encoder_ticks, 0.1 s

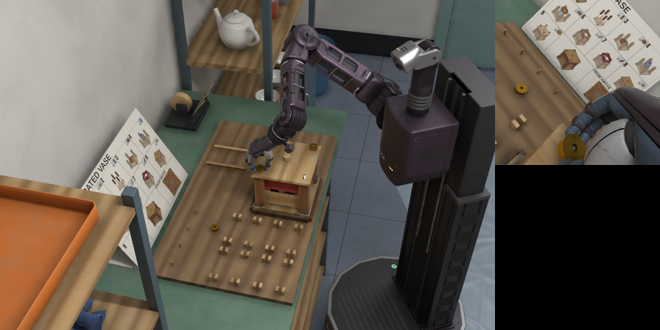R joints 130 32 -126 120 76 -71 107, 485 -102 189, -1 1 -100, 95 -32 -1, 19, tips 11 24 104, 20 56 105, 5 55 105, -8 35 48, -18 34 43. Torso joints 615. Base. Camera 828 1266 1468, -16 -73 -67, -97 25 -4
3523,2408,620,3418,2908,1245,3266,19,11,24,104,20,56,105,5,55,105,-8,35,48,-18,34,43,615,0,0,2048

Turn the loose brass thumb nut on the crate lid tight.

3583,2244,523,3329,3089,1204,3505,4,15,35,101,19,51,104,5,49,103,-8,35,47,-18,35,43,615,0,0,2048
